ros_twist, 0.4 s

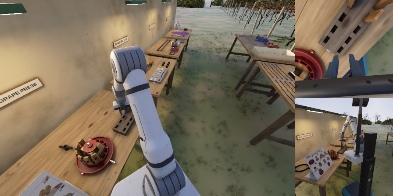R 564 -14 196, 0 1 -100, -16 -99 -1, 24. Base. Camera -4 108 844, 64 -38 -67, -50 -86 0

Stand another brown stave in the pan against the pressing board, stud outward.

twist: {linear: {x: 0.113, y: -0.170, z: 0.003}, angular: {x: -0.01, y: 0.00, z: -1.19}}
gripper: {position: 0.024}
cmd_vel: {linear: {x: 0.000, y: 0.000}, angular: {z: 0.000}}
